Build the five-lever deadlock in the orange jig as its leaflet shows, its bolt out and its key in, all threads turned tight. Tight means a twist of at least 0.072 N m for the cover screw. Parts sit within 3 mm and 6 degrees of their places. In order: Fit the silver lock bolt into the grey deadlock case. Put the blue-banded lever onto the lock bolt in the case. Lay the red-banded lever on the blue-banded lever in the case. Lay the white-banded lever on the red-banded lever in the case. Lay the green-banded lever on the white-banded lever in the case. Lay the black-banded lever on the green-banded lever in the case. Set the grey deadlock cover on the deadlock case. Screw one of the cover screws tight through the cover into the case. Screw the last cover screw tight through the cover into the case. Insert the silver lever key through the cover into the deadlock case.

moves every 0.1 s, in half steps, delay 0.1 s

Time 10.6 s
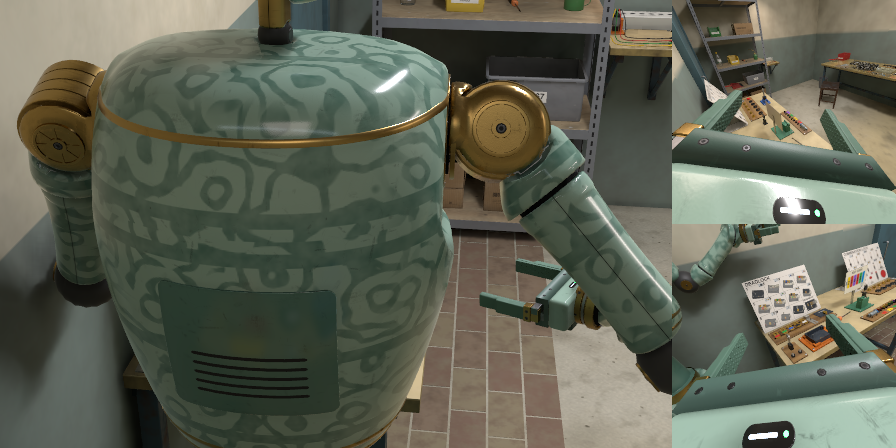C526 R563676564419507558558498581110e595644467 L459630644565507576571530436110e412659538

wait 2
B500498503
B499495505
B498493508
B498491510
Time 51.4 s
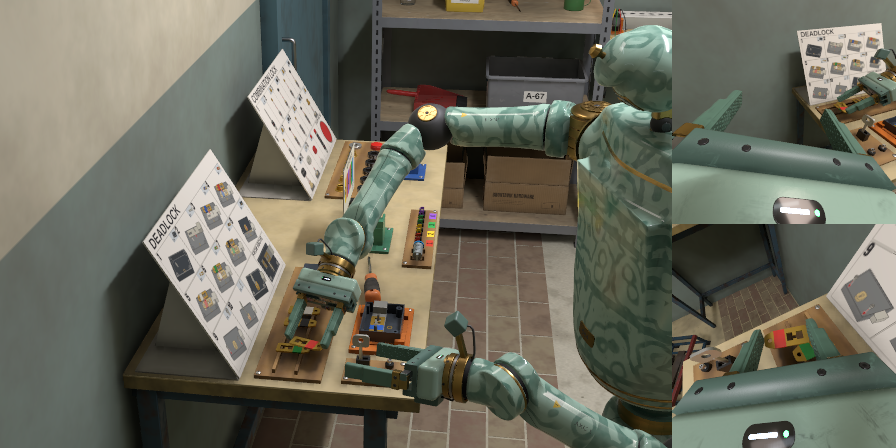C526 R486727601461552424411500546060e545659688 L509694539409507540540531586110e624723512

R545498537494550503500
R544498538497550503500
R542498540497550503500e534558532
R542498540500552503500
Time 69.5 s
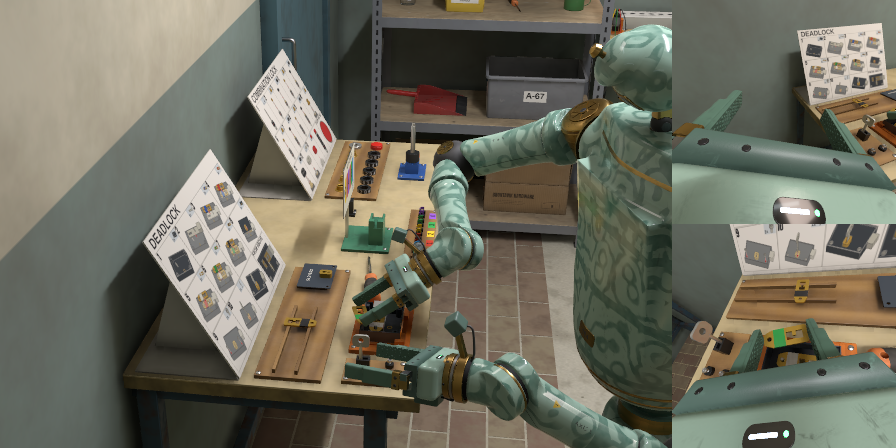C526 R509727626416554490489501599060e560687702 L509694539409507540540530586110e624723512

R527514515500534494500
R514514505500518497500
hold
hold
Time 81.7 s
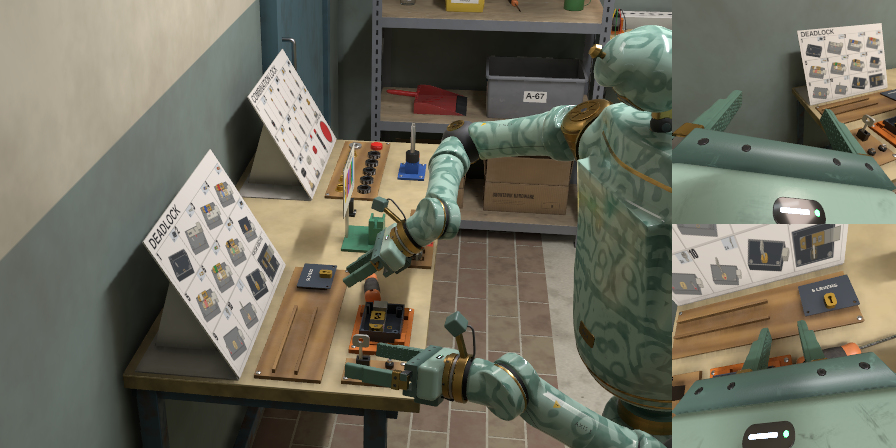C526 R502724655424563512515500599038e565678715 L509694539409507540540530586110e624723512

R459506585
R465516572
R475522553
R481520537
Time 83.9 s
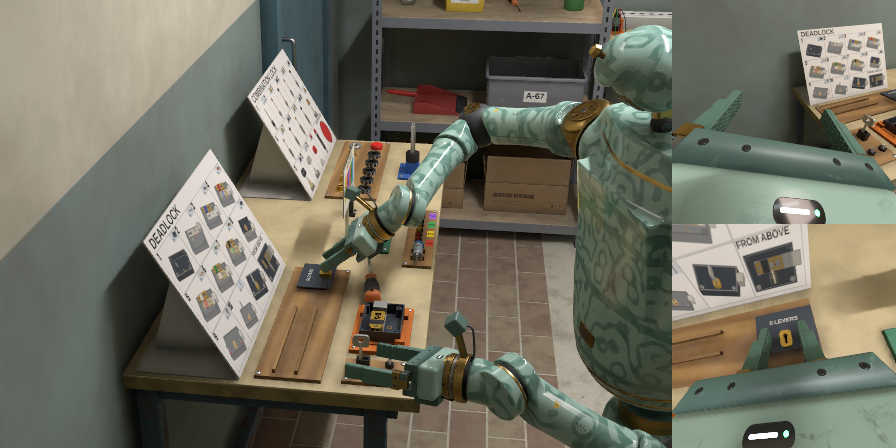C526 R491730676424564512515500599038e574672725 L509694539409507540540530586110e624723512

R499518499
R501512499
R501506499
hold
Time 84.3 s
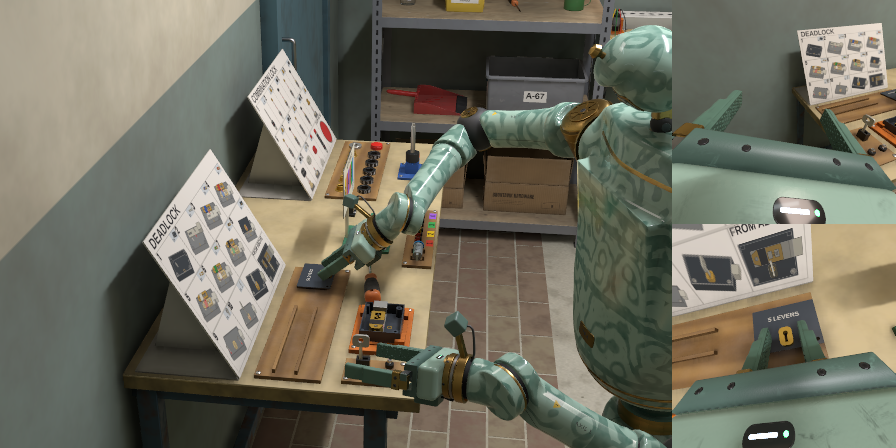C526 R491734676425565511515501599038e573674724 L509694539409507540540530586110e624723512

hold
R501498501500500500471
hold
R500498500
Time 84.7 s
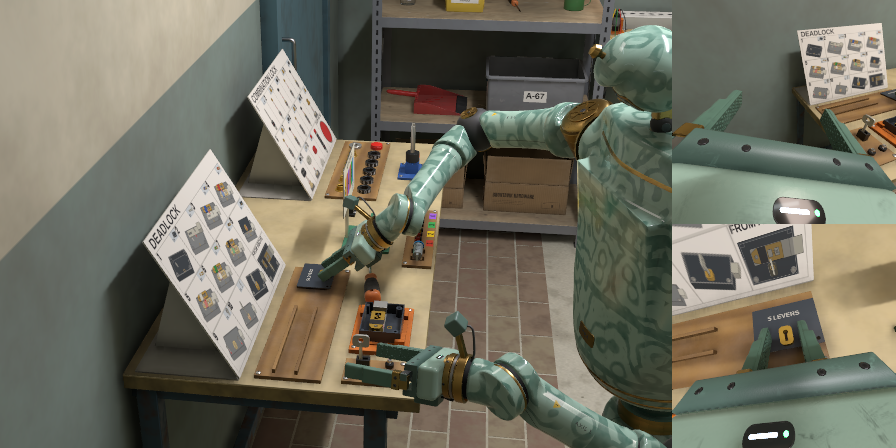C526 R491734676425565511515501599033e573674724 L509694539409507540540530586110e624723512

hold
R500496500
R500486500
R504472496
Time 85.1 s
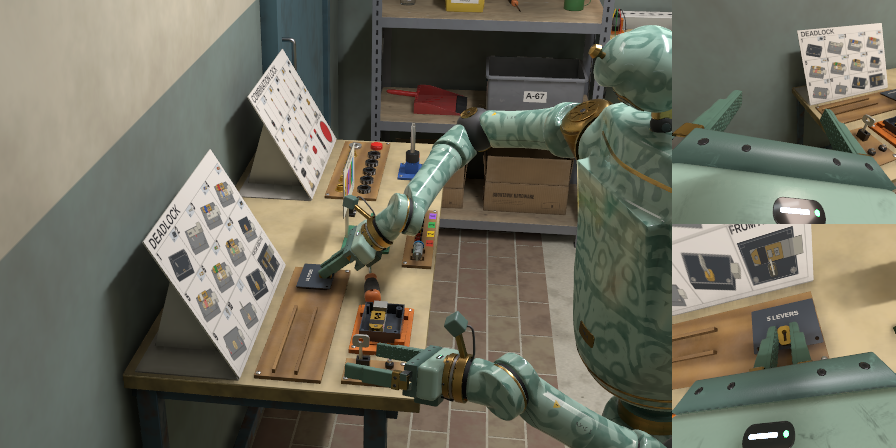C526 R491733676425565511515501599017e573674724 L509694539409507540540530586110e624723512

R516462477
R531458455
R546468434e480504481
R555482418501500501500e469514468
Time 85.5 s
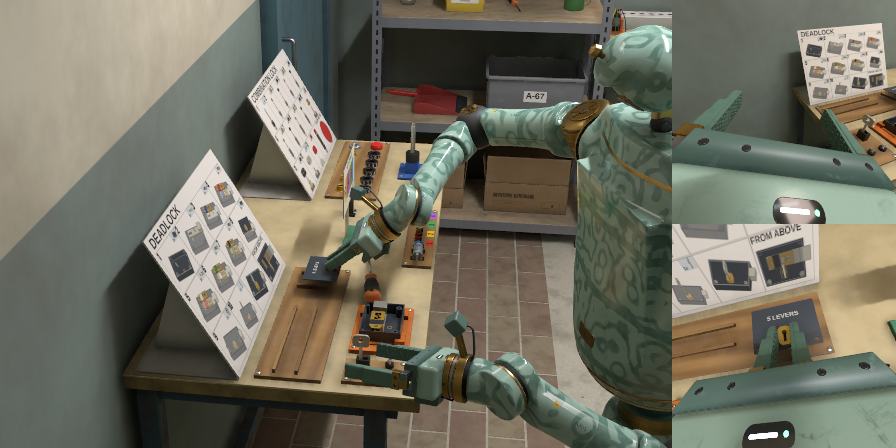C526 R495726669425565511515501599017e573672724 L509694539409507540540530586110e624723512

R560492410
R561498409
R561500412
R561500412
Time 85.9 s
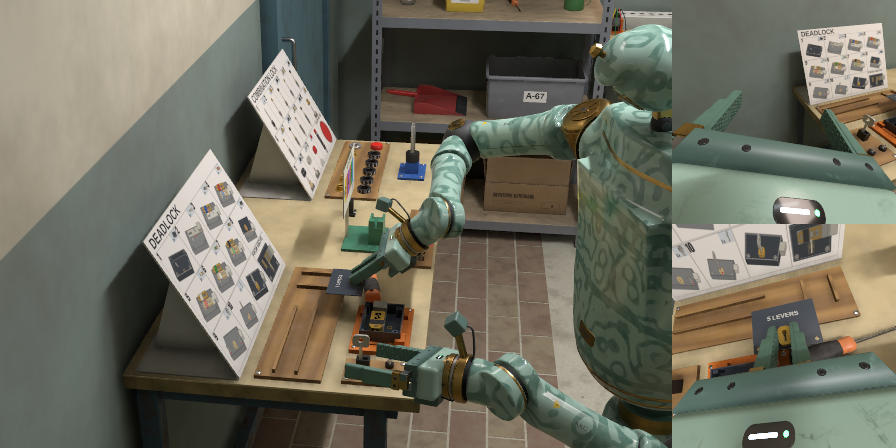C526 R508724651425565512515500599017e566678715 L509694539409507540540530586110e624722512

R555502418
R550504426501500501500
R541508439
R533510454
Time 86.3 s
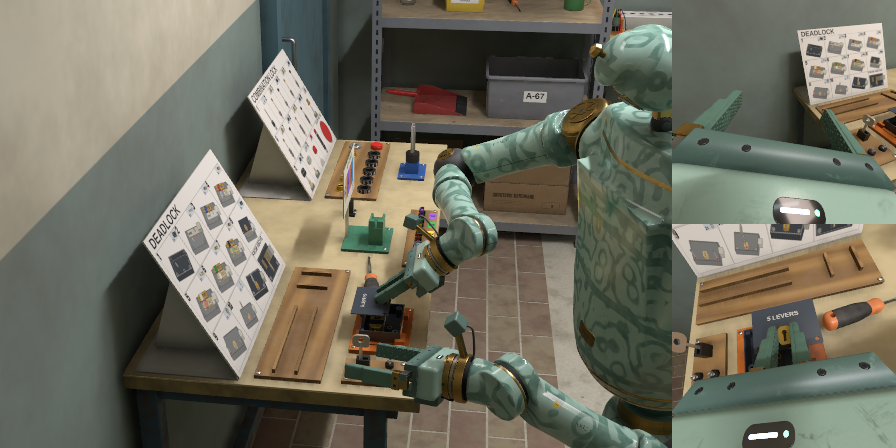C526 R519726634425565512516500599017e560688701 L509694539409507540540530586110e624722512

R519510474e495518473
R507510490e495504490
hold
hold
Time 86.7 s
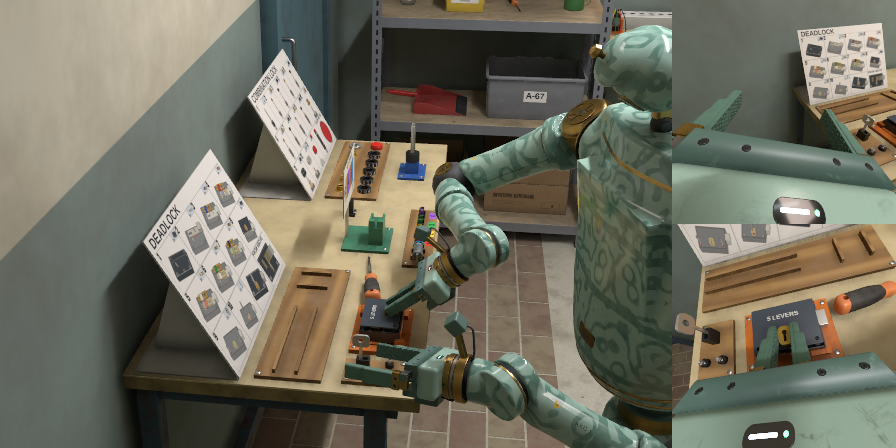C526 R522728629425565512516500599017e559693694 L509694539409507540540530586110e624723512

hold
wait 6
R503500500
hold
R504502501
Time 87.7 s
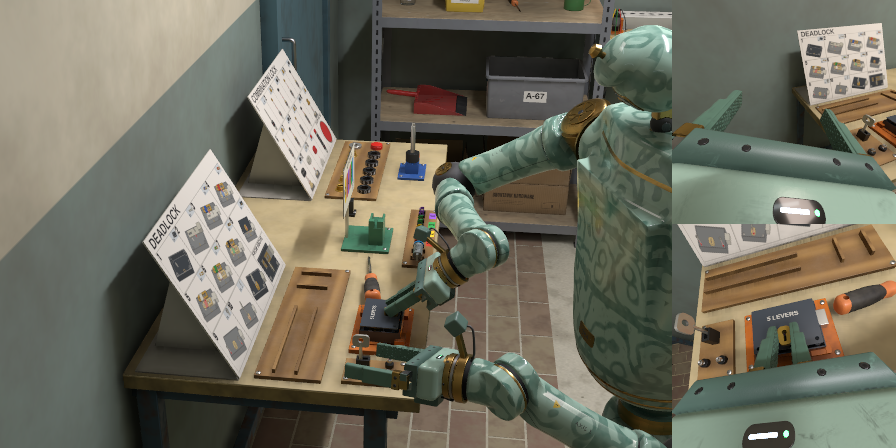C526 R523728629425565512516500599017e559693694 L509694539409507540540530586110e624723512

R503506500
R501508501
R500508500499500499500
R500508500
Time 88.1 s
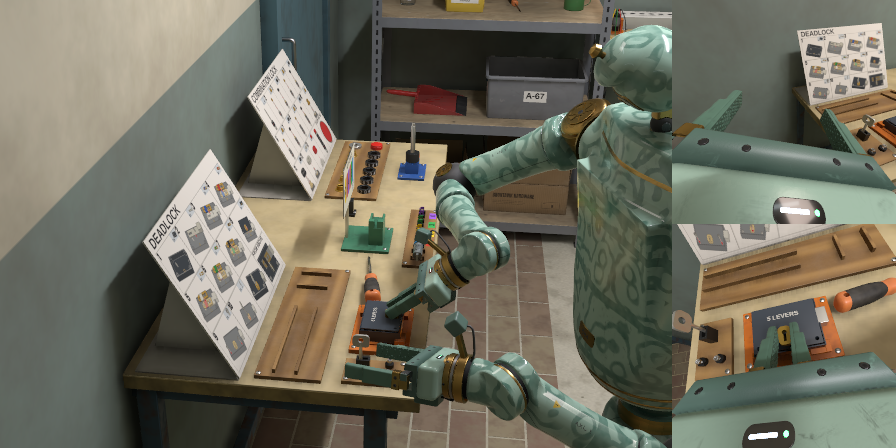C526 R523729629425565512516500599017e560693694 L509694539409507540540530586110e624723512

hold
R503504500
hold
hold
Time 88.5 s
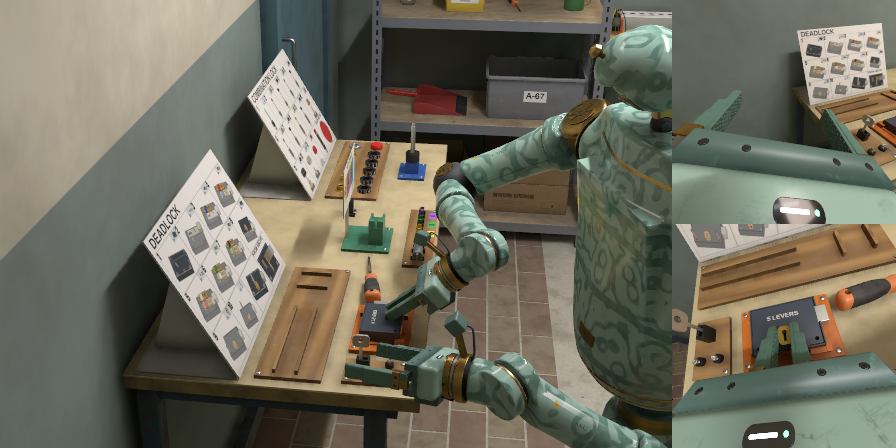C526 R523731629425565512516500599017e560693695 L509694539409507540540530586110e624723512

R501500499500498500513
hold
hold
hold
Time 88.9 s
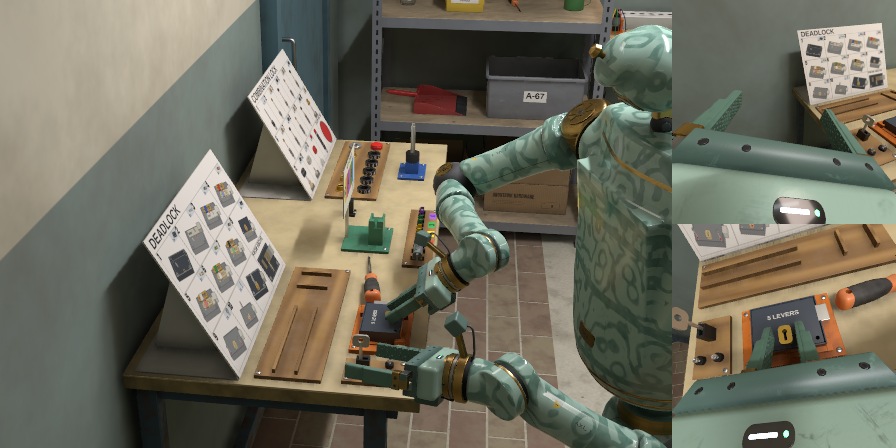C526 R523731629425565511515500599030e560693695 L509694539409507540540530586110e624723512

R500490500
R500476500500502500500
R500470486504498487500
R497476459510488466500
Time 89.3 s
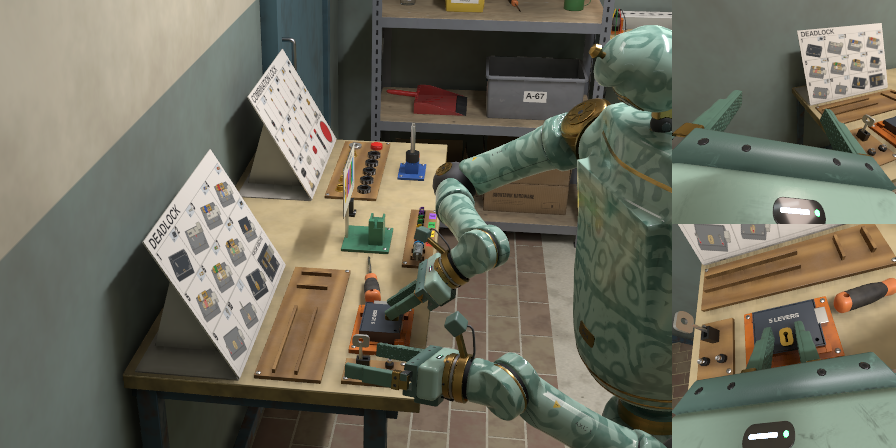C526 R523728629426566512515500599030e559693695 L509694539409507540540530586110e624723512

R495486438513478449496
R495494427511470439500
R498498424508466436500
R499498422506464435500
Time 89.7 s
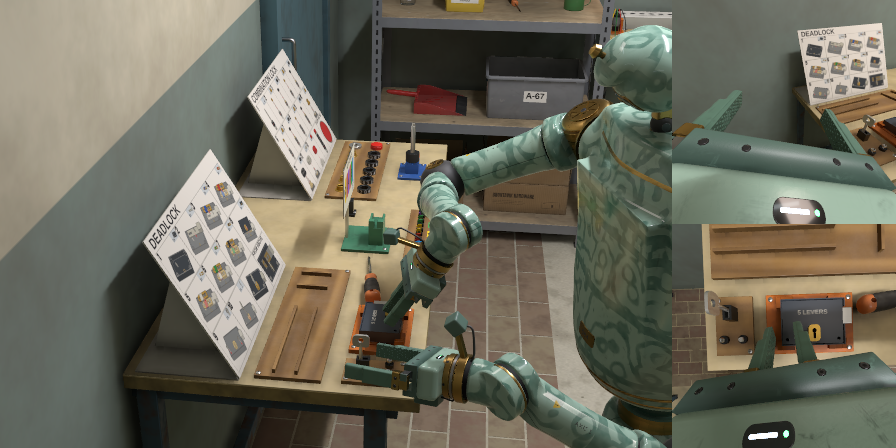C526 R522725615455589507495489599026e552688684 L509694539409507540540530586110e624723512

R499506431501468441500
R498520441496472452500
R500530456495478465500
R501532473496486477500
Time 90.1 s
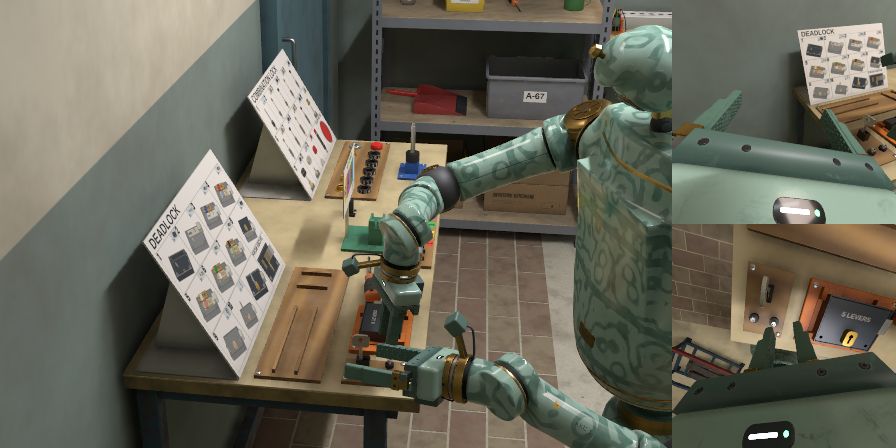C526 R521728601492600501469496595026e548684669 L509694539409507540540530586110e624723512

R501524487500492489500
R501512496
hold
hold
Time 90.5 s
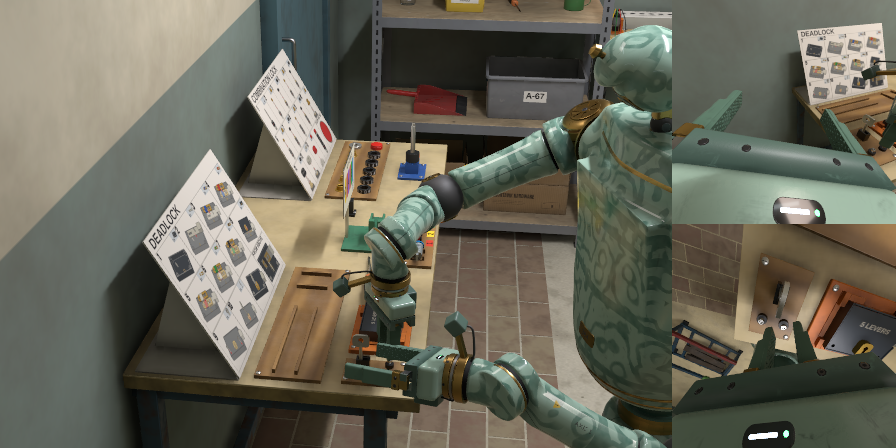C526 R521732598500600501464499593026e549687664 L509694539409507540540530586110e624723512

hold
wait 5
R500500500499500499500
R503500500
R506508500
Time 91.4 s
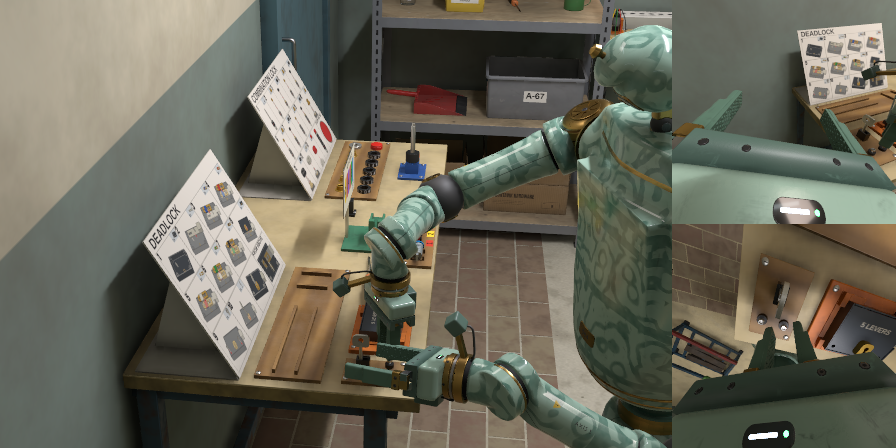C526 R521732598500600500464500593026e549687664 L509694539409507540540530586110e624723512

R507516498
R506518500
R503516500500498500500
R501512501
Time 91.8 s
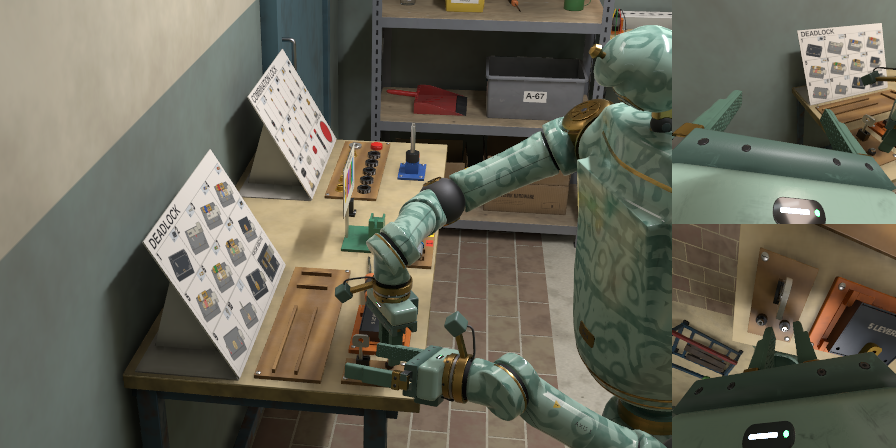C526 R522735598500600500464500593026e550689664 L509694539409507540540530586110e624723512

R500506500500500500474
hold
hold
hold
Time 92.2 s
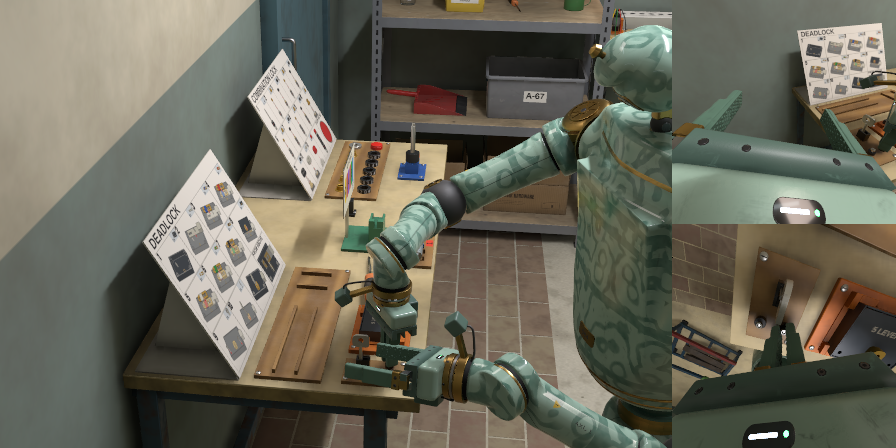C526 R522737598500600500463500593008e550690664 L509694539409507540540530586110e624723512

R503496500
R503488500
R501478501
R501464501
R503454506500494500500
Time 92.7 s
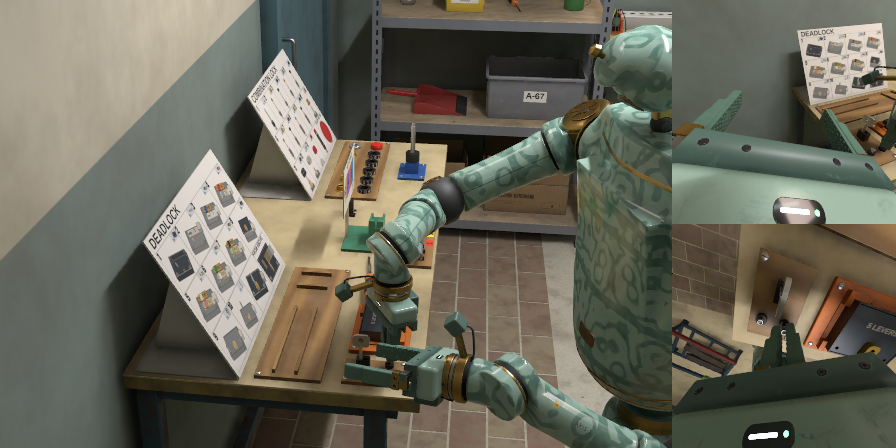C526 R522733598500600500463500593008e549688664 L509694539409507540540530586110e624723512

R505456530500472500500
R509466558501446499500e503496552
R511480576501430499500
R512494580501424499500
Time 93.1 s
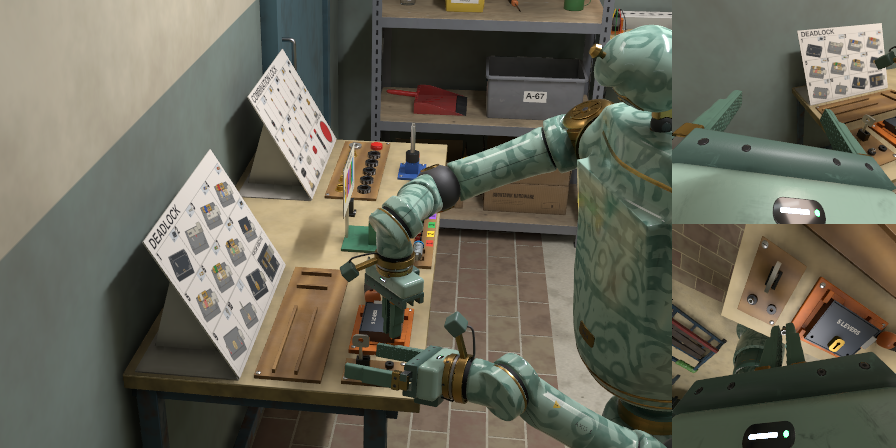C526 R524725606500600500440500580008e548685671 L509694539409507540540530586110e624723512

R514500582501420499500
R514502582501422499500
R512502583501422499500e535522565
R512502583501422499500e539524561
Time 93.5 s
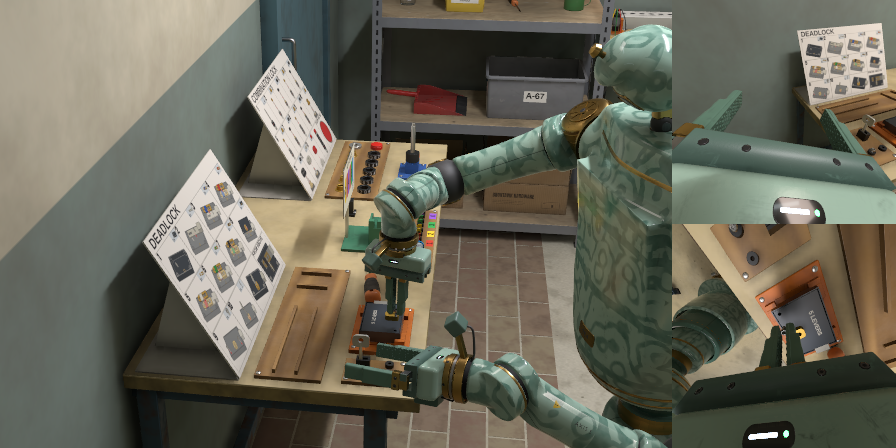C526 R526725624499600500406500534008e553688686 L509694539409507540540530586110e624722512

R514510573501430499500
R512520560501442499500
R505520535501466499500
R502514516500486500500
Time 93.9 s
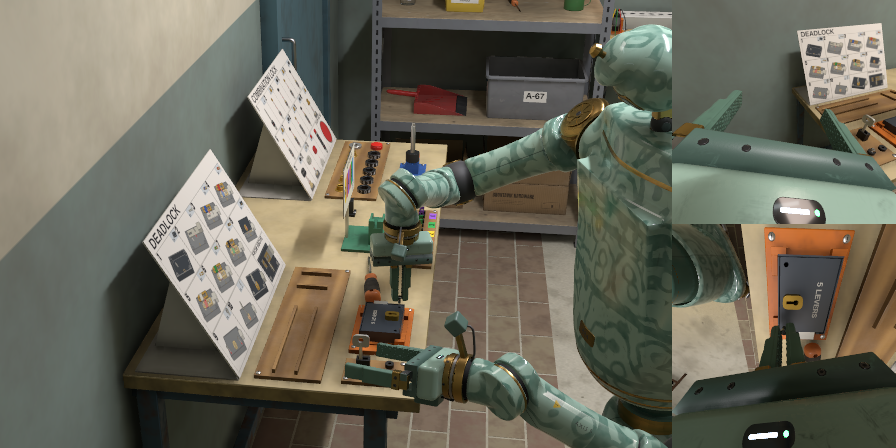C526 R529728638500600500401500487008e561694697 L509694539409507540540530586110e624723512

R500508503
hold
hold
hold
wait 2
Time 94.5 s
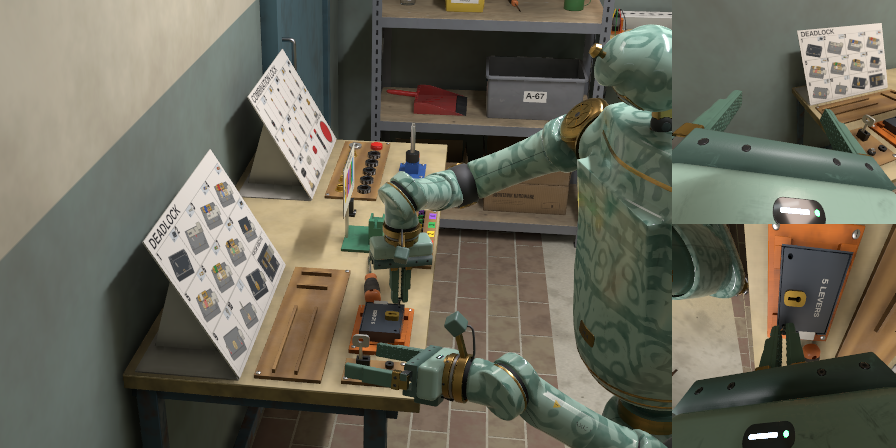C526 R528729639500600500401500484008e563696698 L509694539409507540540530586110e624723512

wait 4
R503502500
R503504500499500501500
R501504501
R500504500
R500506500
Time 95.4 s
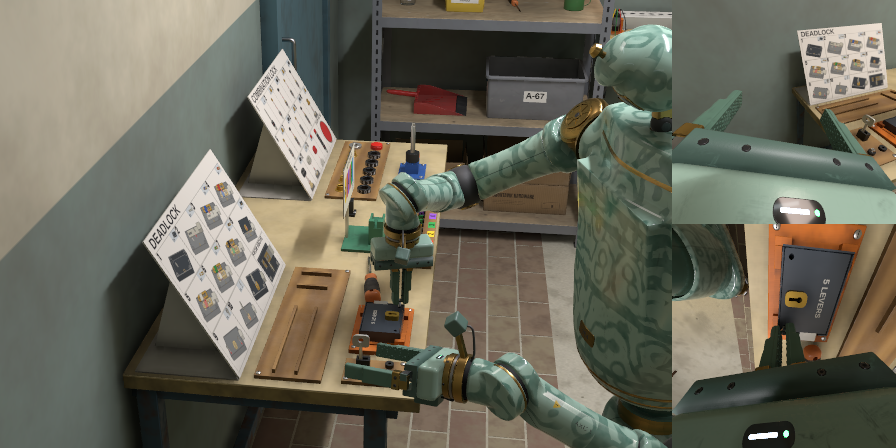C526 R529730639499600499401499484008e564697698 L509694539409507540540530586110e624723512

R500508500
R503508500
R501508499
R500508500
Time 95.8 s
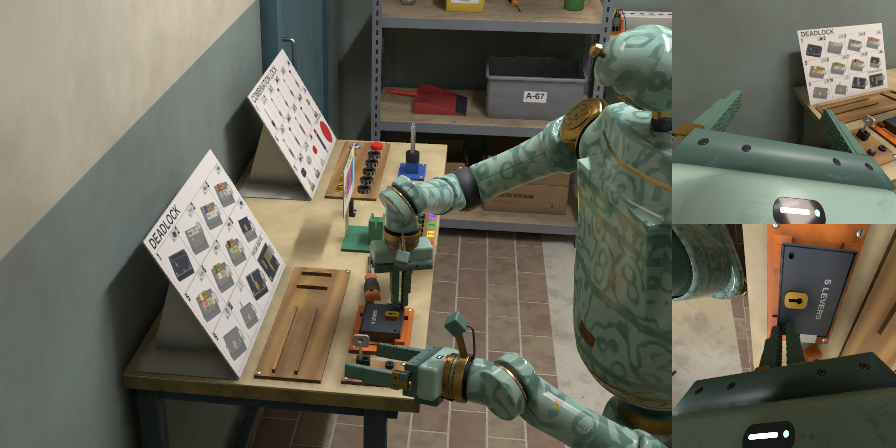C526 R529732639499600499401499484008e565698698 L509694539409507540540530586110e624723512

hold
R501502499
hold
R500500500
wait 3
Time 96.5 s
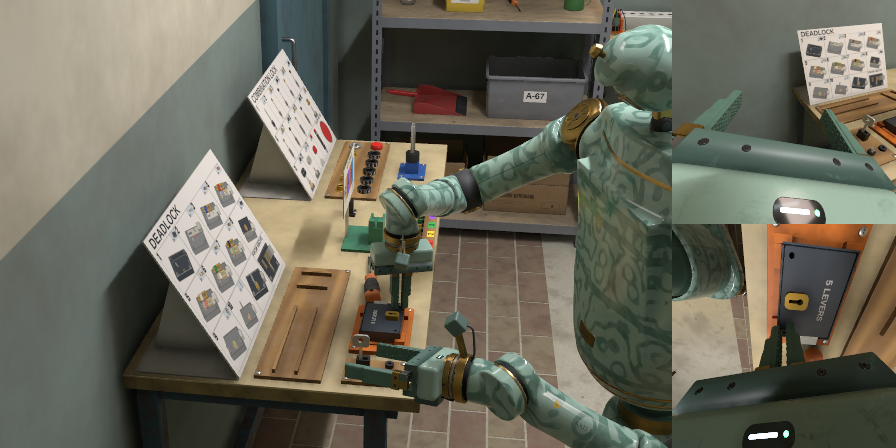C526 R529733639499600499401499484008e565698698 L509694539409507540540530586110e624723512

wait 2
R501500499500548500500
R500500500500596500500
R500500500500616500500
R501500501500616500500e490480510
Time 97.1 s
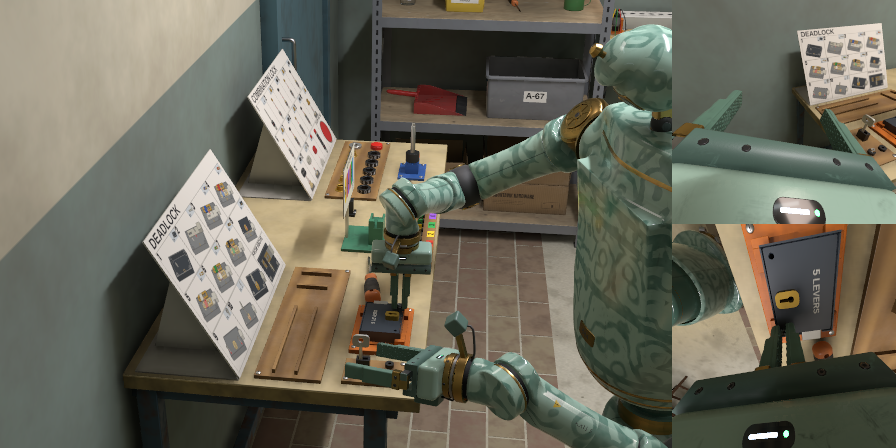C526 R529733639499600500402499519008e564696699 L509694539409507540540531586110e624723512

R501500501500618500500
R501500501499616499500
R501500501499616499500
R503500500500618500500e493482504
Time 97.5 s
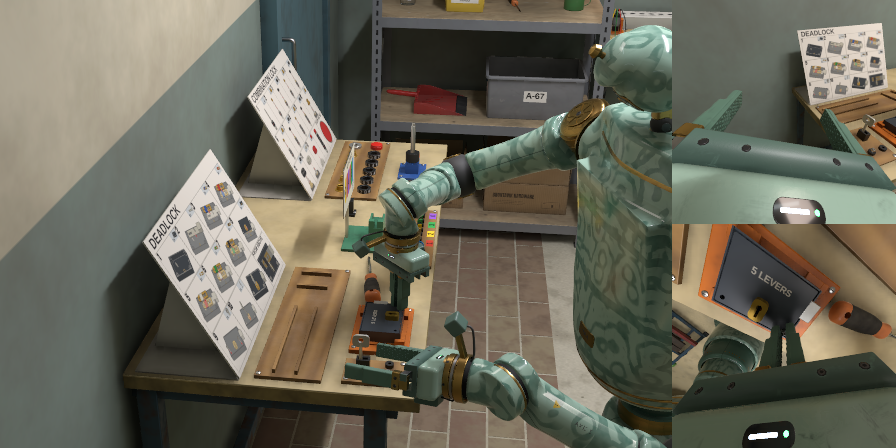C526 R528732639500600500450500587008e562691701 L509694539409507540540530586110e624723512

R503500500500616500500
R503500500500616500500
R503500500500616500500
R503500500500616500500
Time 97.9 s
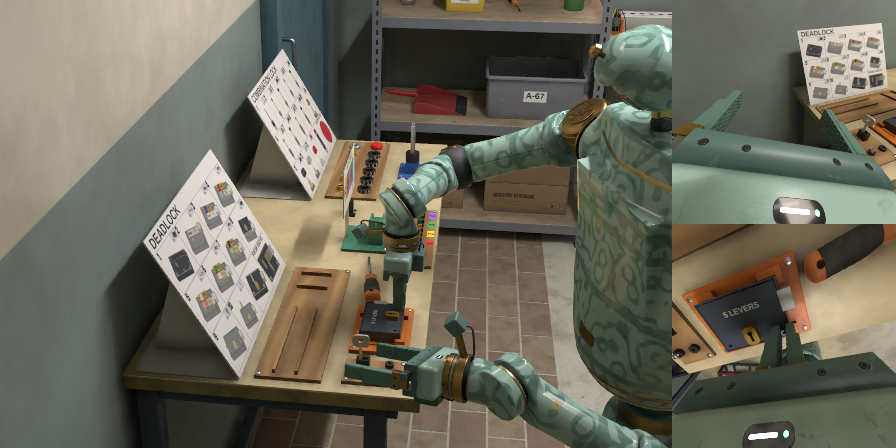C526 R528732639500600500534500594008e560686703 L509694539409507540540530586110e624723512

R503500500500616500500e494488503
R500500500500616500500
R500500500500616500500
R500500500499614501500
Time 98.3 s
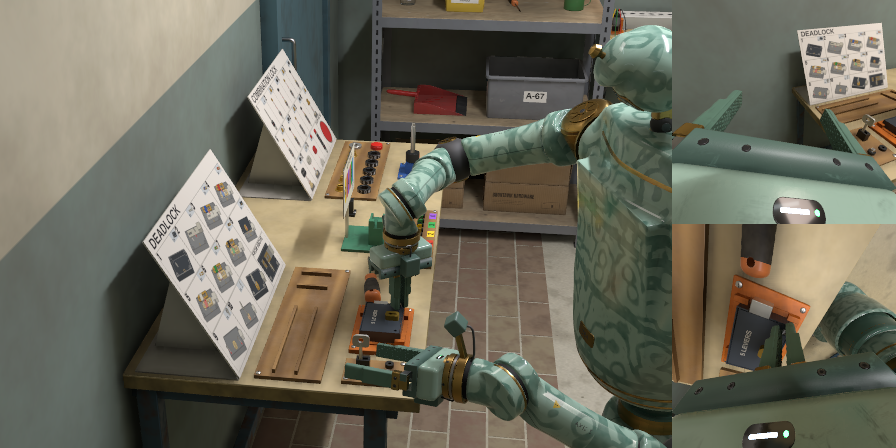C526 R529732639500600500597500524008e559682704 L509694539409507540540530586110e624723512

R500500500499616501500
R500500500500614500500
R500500500500616500500e497490500
R500500500500616500500
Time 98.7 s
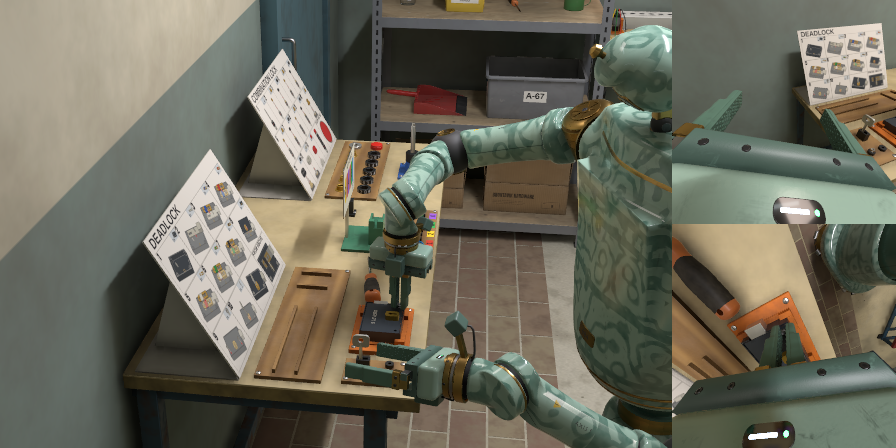C526 R529732639500600500587500451008e558679705 L509694539409507540540530586110e624723512

R500500500501618501500
R500500500500616503500
R499500501500616503500
R499502501500616500500
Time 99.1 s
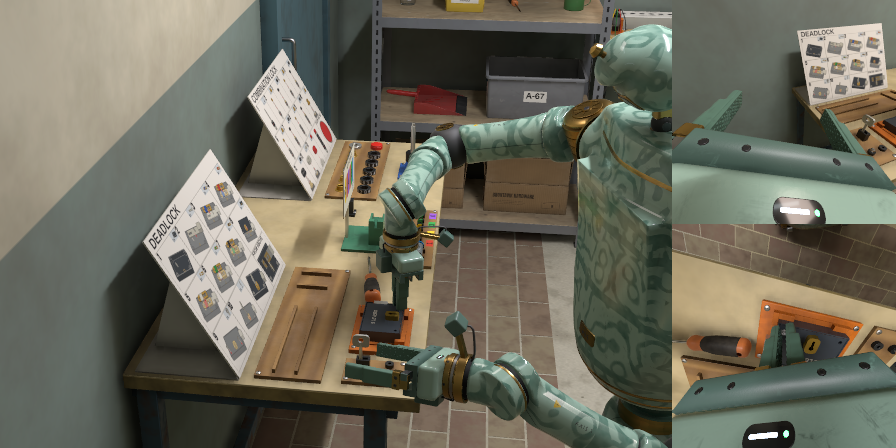C526 R529733639500600500520500402008e557676705 L509694539409507540540530586110e624723512

R499502501501616501500
R500502503501608501500
R500502503501570501500e500500500
hold
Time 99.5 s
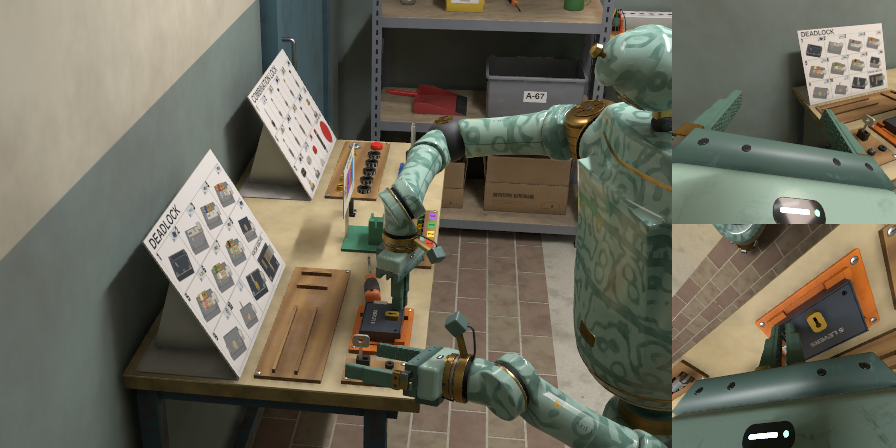C526 R529733639501600500435500424008e556672705 L509694539409507540540530586110e624723512

hold
hold
R500500500500500500500
hold
hold
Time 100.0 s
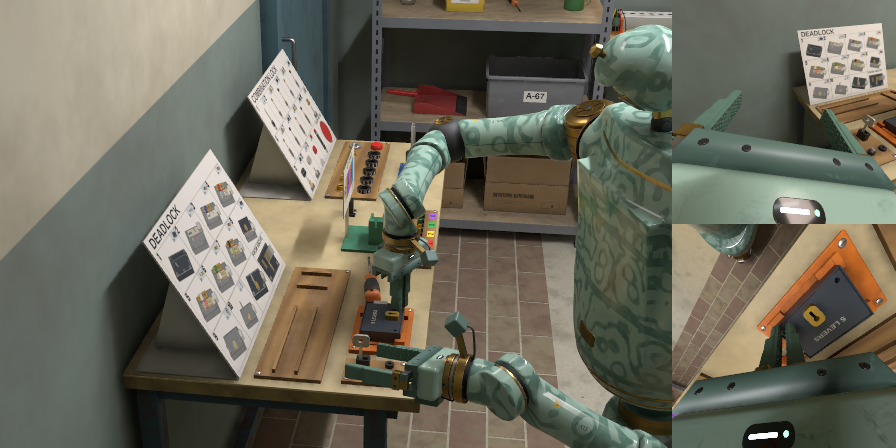C526 R529733639501600500431500427008e556673705 L509694539409507540540530586110e624723512

hold
hold
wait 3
R500500500500500500510
R500500500500500500508
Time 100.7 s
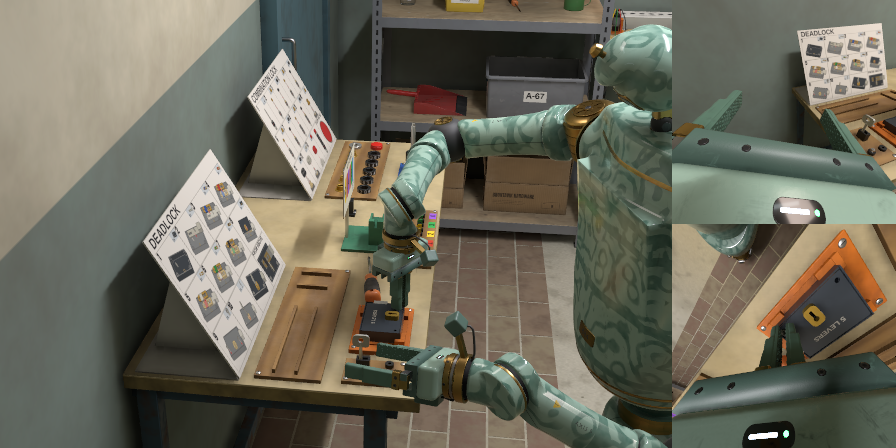C526 R529733639501600500431500427011e556673705 L509694539409507540540530586110e624723512

hold
hold
R500500500500490500500
R501500501499448501500
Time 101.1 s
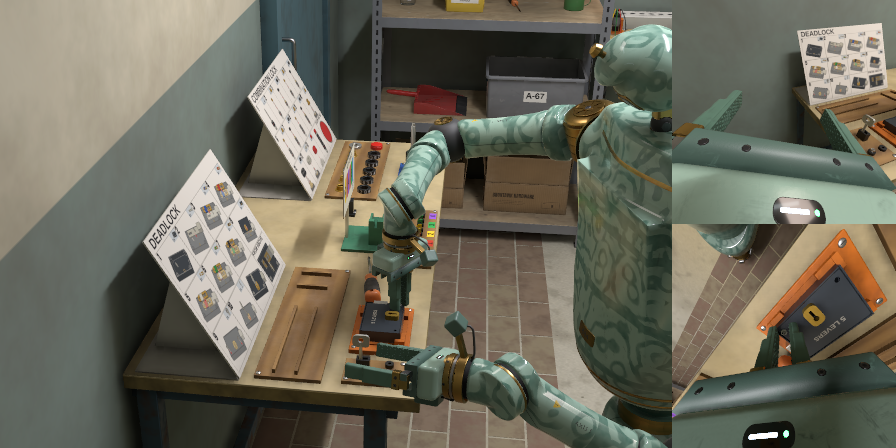C526 R528733639501600500432501427016e556673705 L509694539409507540540530586110e624723512

R501500501499406501500
R501500501500386500500
R500500500501386499500
R500500500501386499500
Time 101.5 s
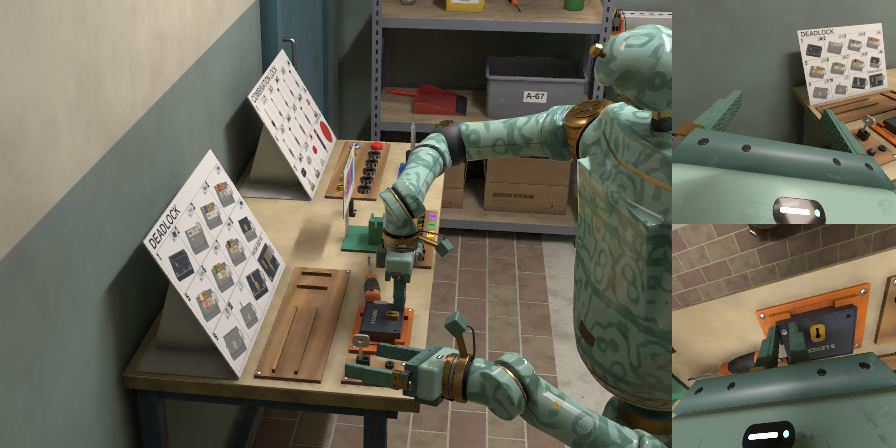C526 R528732639500600500494500400016e557675705 L509694539409507540540530586110e624723512

R503498500500386500500
R503498500500384500500e507520498
R500500500500384500500
R500500500500384500500
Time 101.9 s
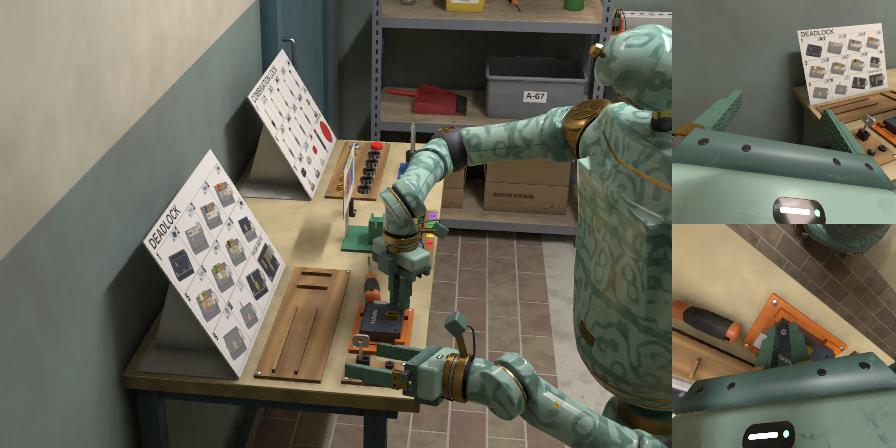C526 R529732639500600500571500429016e558678705 L509694539409507540540530586110e624722512

R500500500500382500500
R501500501501386499500
R500498500501386499500e505520494
R500498500500384500500
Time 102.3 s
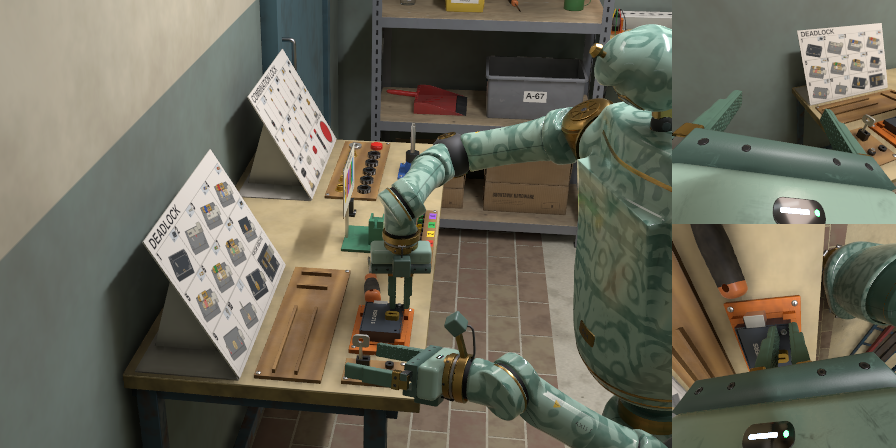C526 R529732639501600500600499508016e559681704 L509694539409507540540530586110e624722512

R501500499500382500500
R501500499500382500500
R500498500500386500500
R501500501500384500500e508522494
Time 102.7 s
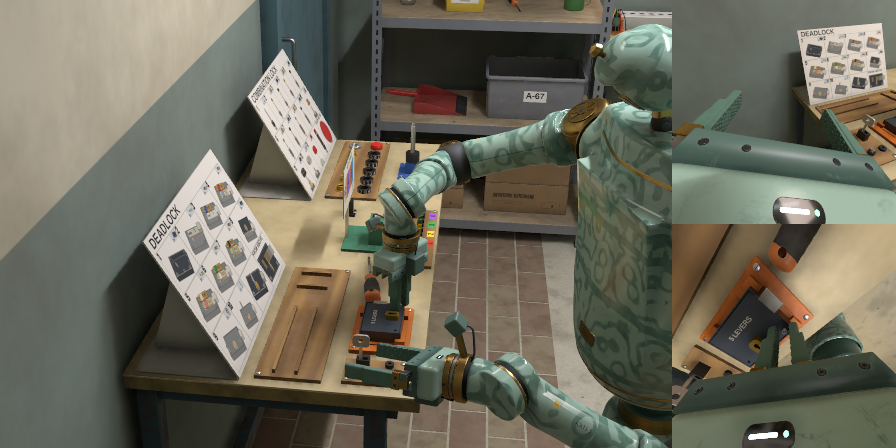C526 R529732639500600500558500581016e560685703 L509694539409507540540530586110e624722512

R500500500500382500500
R501500499500384500500
R501498499500384500500e508522491
R501498501500386500500
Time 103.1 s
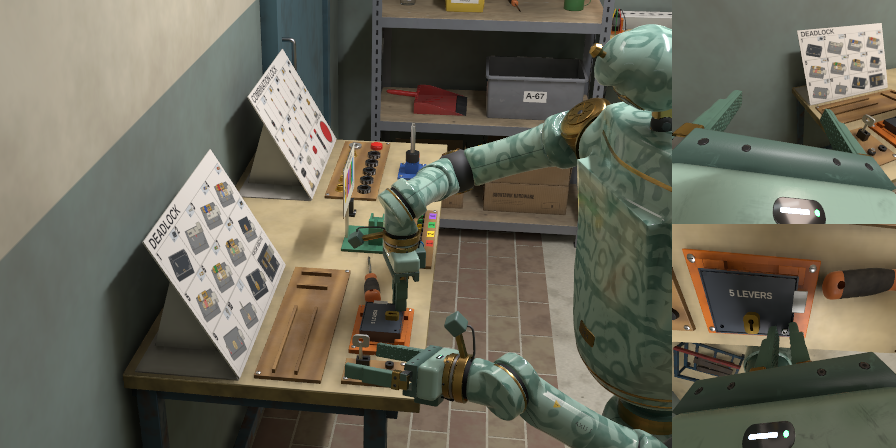C526 R529732639500600500475500597016e561689702 L509694539409507540540530586110e624722512

R501500501500384500500
R500500500500382500500e508524488
R501500499500384500500
R501500499501386499500
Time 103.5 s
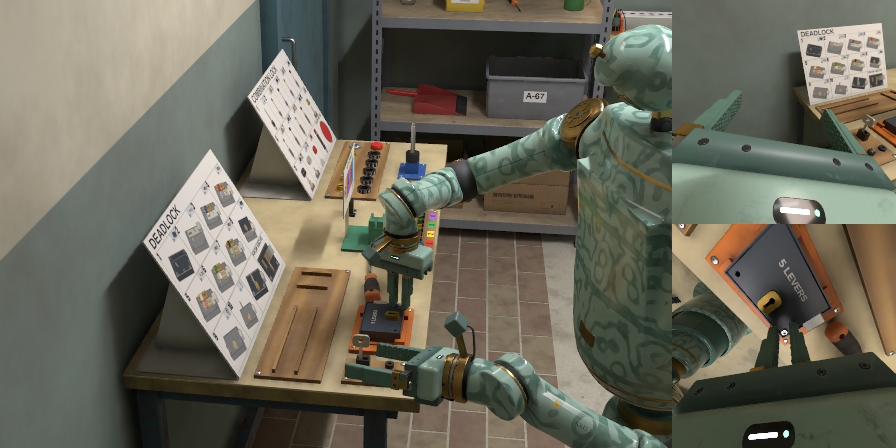C526 R529733639500600500410500544016e563694700 L509694539409507540540530586110e624723512

R500498500501394499500e509522484
R500498500500436500500
R500500500500478500484
hold
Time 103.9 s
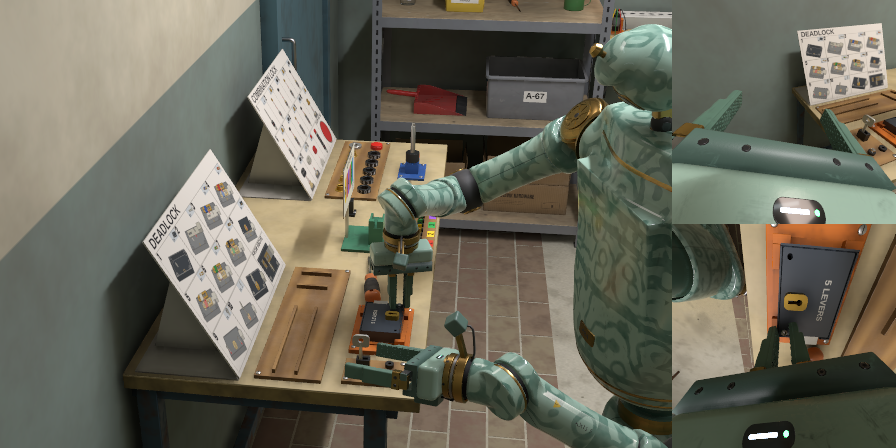C526 R529732639500600500401500484011e565698697 L509694539409507540540530586110e624722512

hold
hold
R500500500500512500500
R501500501500554500500
R501500501499594501500
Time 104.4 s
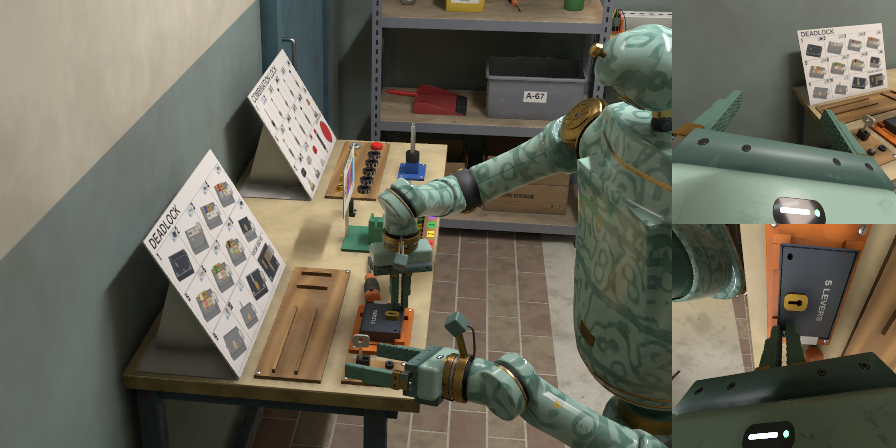C526 R529732639500600500401500488008e565698697 L509694539409507540540530586110e624722512

R501500501499612501500
R501500501500616500500e490480510
R501500501501618499500
R503500500500616500500
